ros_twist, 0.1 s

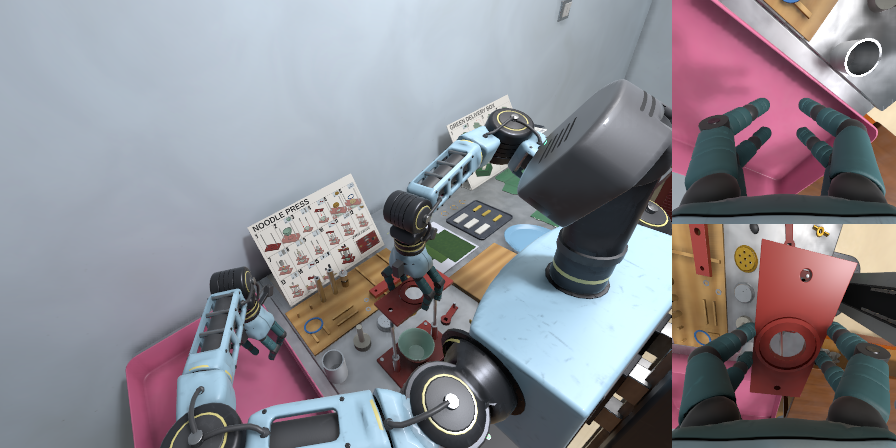R 309 47 258, -1 -1 -100, -98 -20 1, 69, tips 19 -34 130, 19 50 132, -19 43 131, -19 -42 131. L 473 369 175, 0 0 -100, -82 -57 0, 29, tips 19 23 131, 19 -23 131, -19 -23 131, -19 23 131. Base. Camera -33 374 832, 71 -36 -61, -56 -81 -17

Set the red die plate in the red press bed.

right_twist: {linear: {x: 0.001, y: 0.005, z: -0.043}, angular: {x: 0.00, y: 0.00, z: 0.00}}
right_gripper: {position: 0.054}
right_thumb: {thumb_x: 0.000, thumb_y: 0.000, thumb_z: 0.000}
right_index: {index_x: 0.000, index_y: 0.000, index_z: 0.000}
right_middle: {middle_x: 0.000, middle_y: 0.000, middle_z: 0.000}
right_ring: {ring_x: 0.000, ring_y: 0.000, ring_z: 0.000}
left_twist: {linear: {x: 0.000, y: 0.000, z: 0.000}, angular: {x: 0.00, y: 0.00, z: 0.00}}
left_gripper: {position: 0.029}
left_thumb: {thumb_x: 0.000, thumb_y: 0.000, thumb_z: 0.000}
left_index: {index_x: 0.000, index_y: 0.000, index_z: 0.000}
left_middle: {middle_x: 0.000, middle_y: 0.000, middle_z: 0.000}
left_ring: {ring_x: 0.000, ring_y: 0.000, ring_z: 0.000}
cmd_vel: {linear: {x: 0.000, y: 0.000}, angular: {z: 0.00}}
